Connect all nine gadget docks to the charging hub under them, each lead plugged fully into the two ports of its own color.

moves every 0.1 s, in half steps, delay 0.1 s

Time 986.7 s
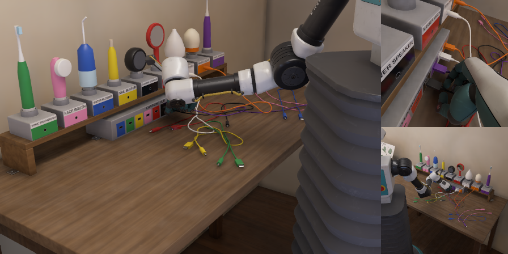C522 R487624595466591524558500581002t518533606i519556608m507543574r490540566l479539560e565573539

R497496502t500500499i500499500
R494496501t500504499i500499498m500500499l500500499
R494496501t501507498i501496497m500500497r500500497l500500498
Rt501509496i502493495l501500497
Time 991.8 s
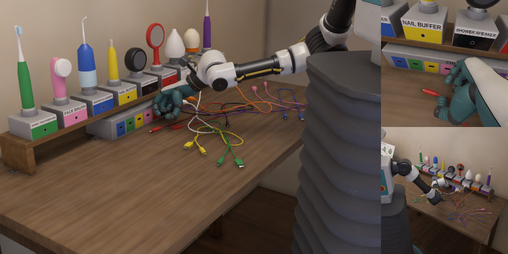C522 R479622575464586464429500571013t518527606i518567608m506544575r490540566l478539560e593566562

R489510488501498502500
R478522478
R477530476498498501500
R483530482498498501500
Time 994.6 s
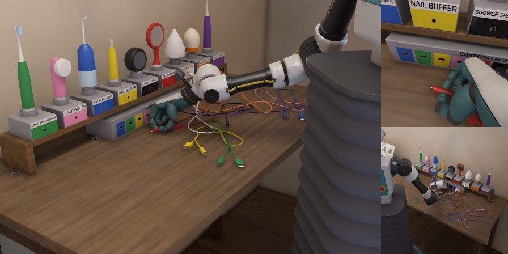C522 R475631571463585463428500570000t519533607i519553608m506544571r490540562l479539556e587571553

Rm500500497r500500497l500500498
Rm500500497r500500497l500500498
hold
R501498497t500509495i503488493m500500497r500501498l500501498
R509492492t501515491i504483488m500500497
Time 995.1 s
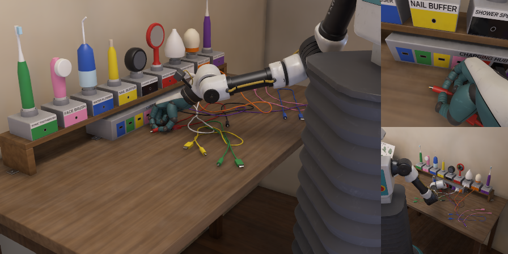C522 R475630571463585463428500570000t519533607i519554608m506544566r491540559l479540553e587571553

R519480485t502518488i505480485
R528452481502504499500t501515490i504483487m500501498r499501498l500501498
R535428484502508499500t500510494i503486491m500501498
R540426505500526500500t500508495i503488492
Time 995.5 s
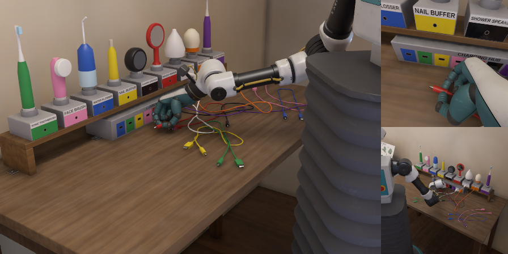C522 R479625569463586464430500571000t519534607i519554609m506544564r490541557l479541552e592570555

R541440527500546500500t500510493i503486490r500501499l500501499
R538456542500558500500t501512492i504484489r500502499
R536466546500562500500t501514491i504482487
R534470547499562498500t501516489i505481485
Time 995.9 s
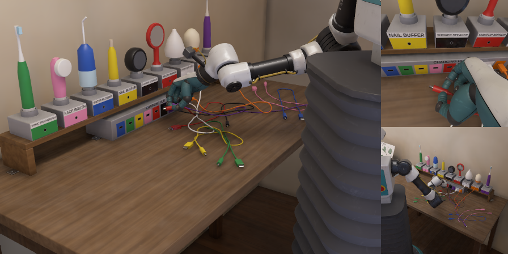C522 R488613576453586479460500592000t519534607i519554609m506545562r490543556l478542550e602565562

R536470546499562498500t501518488i505479484
R536468546501562497500
R534470547502562499500
R533470545502562499500i505479483
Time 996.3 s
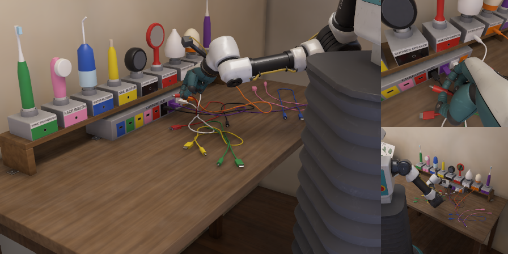C522 R495608585449586498496500600000t519534607i519554609m506545562r490543555l478542550e601565563

R533472545499562498500
R531472546499562498500
R527474547501560497500
R513494546501550497500
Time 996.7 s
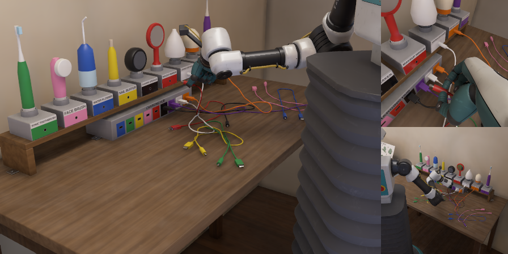C522 R501602596452586519538500592000t519534607i519553609m506545562r490543555l478542550e596565563

R496516544499540498500
R478526538499524498500t501517489i505480484
R469522527t500513491i504483487
R478512515t500515490i504482486
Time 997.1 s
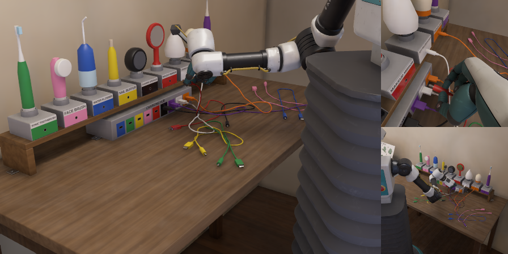C522 R500605605459586529559500581000t519534607i519553609m506545562r490543555l478542550e586567559

R493504504500500500500t501517489i505480484
hold
R501496497t500512492i504484488m500501499
Rt500507495i503488491r500501499
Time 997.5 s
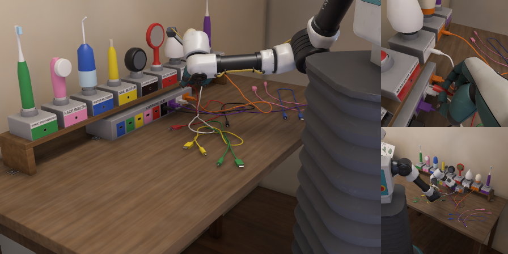C522 R498607607459587529559500581000t519534607i519553609m506545562r490543555l478542550e582568558

R494496501499500498500t499506495i502489492
R486496508496498493500r500501500
R478496515493496488500t499506496m500499501
R475494517490496487500
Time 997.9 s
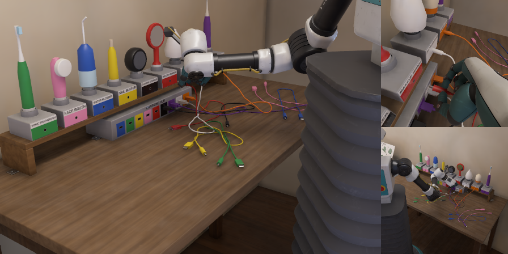C522 R496607608463589527558500582001t519534607i521554609m506546562r490544555l478542550e578567557

R474494515491498489500
R476494514494498490500
R483496510496498493500
R488496507498498497500
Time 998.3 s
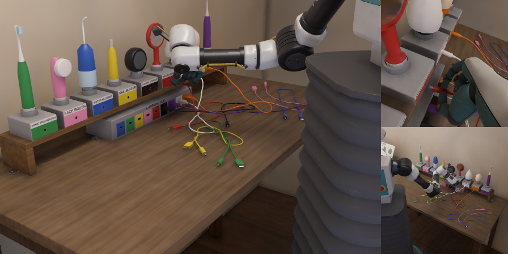C522 R492606611469592522557500582001t518534607i521554609m506545562r490544555l478542550e571566557

R493496504
R495496503
R495494503t502509494i501486490r500499500
Rt502511493i501485489
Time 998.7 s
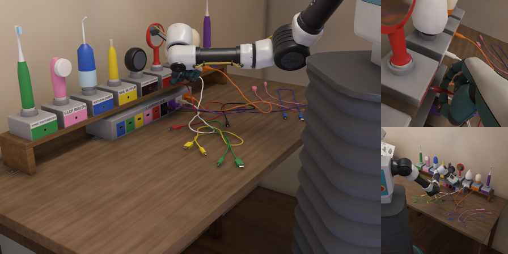C522 R491607612470593521556500583001t517534607i521554609m506545562r490544555l478542550e568565556

Rt503513491i502483487
Rt504515490i504482486
R497496502t504517489i504480485
Rt504518489i505479484
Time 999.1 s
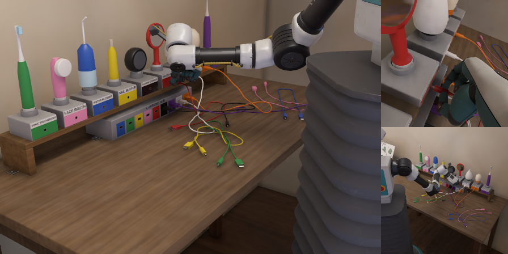C522 R490607612469593521556500583000t518534606i519554608m506545562r490543555l478542550e568565556

hold
hold
R493492500t503521485i506477480
R489492502t504525482i507475476
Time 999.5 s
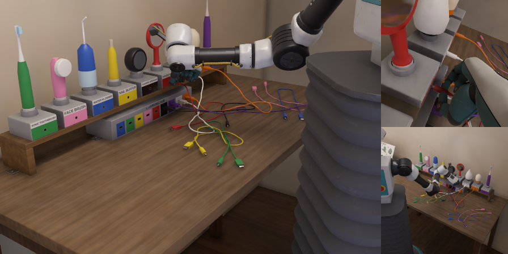C522 R490607613470593521556500583000t518534607i519553609m506545562r490543555l478542550e567565556

R488492503i507474475
R484490505
R482490506
R482492506
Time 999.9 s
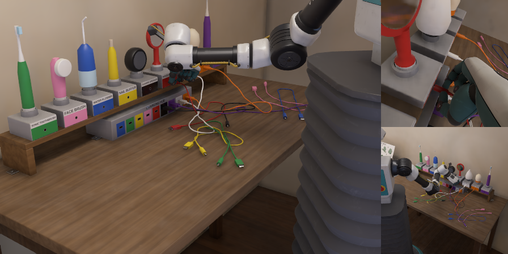C522 R489607613470593521557500582000t518535606i519554609m506545562r490543555l478542550e565564555

hold
hold
R490492503t504520488i506478482
R494494501t501507496i502491495
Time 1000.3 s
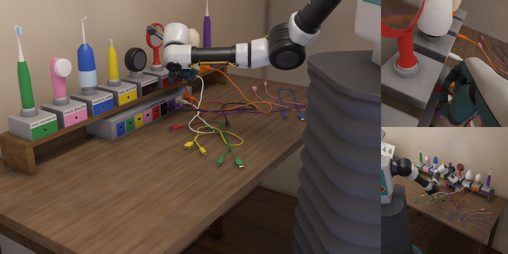C522 R489607613470593521557500582000t518535606i519554609m506545562r490543555l478542550e565564555

R496494500500500500500t500499500i500501500
R499496498t500497500i500503500
R501498497t500494501i499505499
R505496493t500492500i498510499m500499505r500498504l500498503
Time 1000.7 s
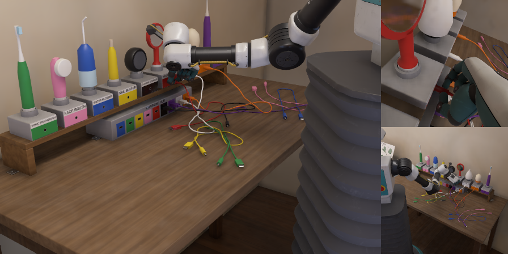C522 R488606614470593521557500582002t517533606i519556609m506545562r490543555l478542550e565564555

R512478489i498509499m500499506r500499503l500499503
R521460484t500500499i499505499m500501507r500498507l501498506
R531442470500494500500t500503500i500500499m500500506r500499504l501499503
R538442455500486500500t500499500i500503500m500500505l501498503
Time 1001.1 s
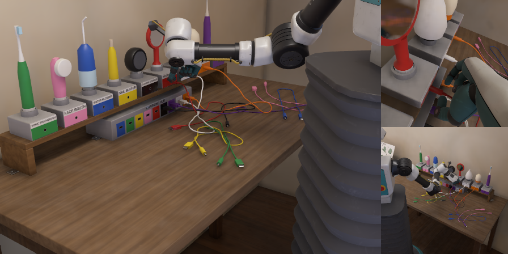C522 R491602611470593521556500583012t517527606i517565608m506544569r490541561l478540555e568564557

R526468441501468502500m500499504r500500502l501499503
R506504434502454503500
R492528431500444504500r500500502l500500502
R487534434501444506500r500500502l500500501
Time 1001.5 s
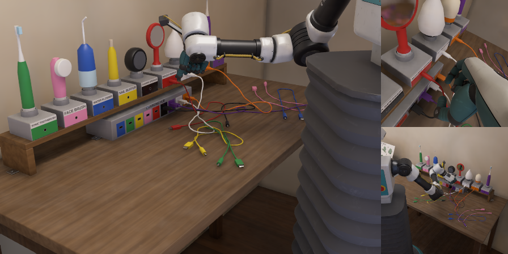C522 R494599598463592512530500595015t517526606i517568608m506544574r490540564l479539558e584565562

R484538433501442506500l500500501
R486540432500442504500r500500502
R488540428499444505500
R488540428499444505500
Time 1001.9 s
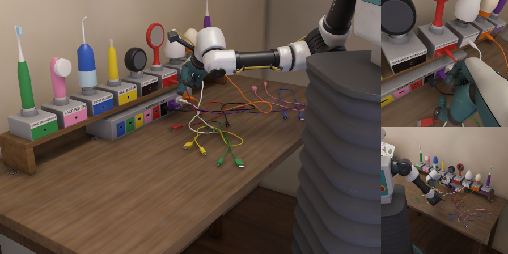C522 R491606585459591498495500600015t517526606i517568608m506544574r490540566l479539559e592567560

R492542431499444505500
R494544439499446505500
R512544477498458504500
R526540517498474504500
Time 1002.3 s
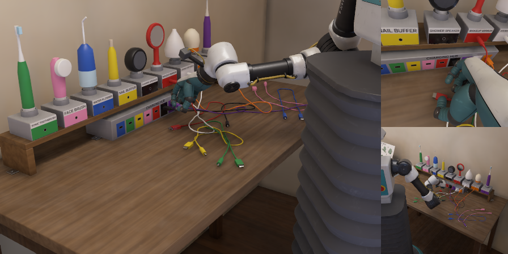C522 R490615572459590482458500591015t517526606i517568608m506544574r490540566l479539559e600569557

R530530540498486501500
R525520539
R514508524
hold
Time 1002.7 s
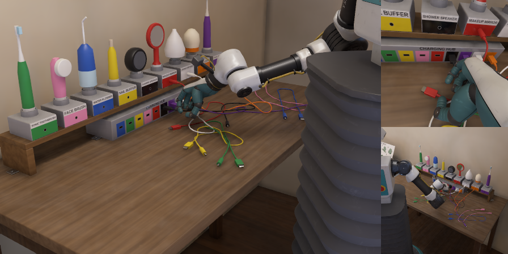C522 R496621579461589477450500587015t517526606i517568608m506544574r490540566l479539559e606563564

hold
hold
hold
hold
R497498499
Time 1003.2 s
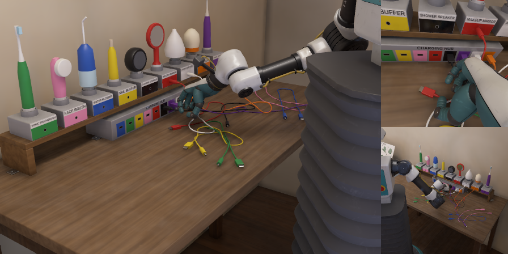C522 R496622579461589477450500587015t517526606i517568608m506544574r490540566l479539559e606562565

hold
hold
hold
R487512489500504500500
R476524482500506500500
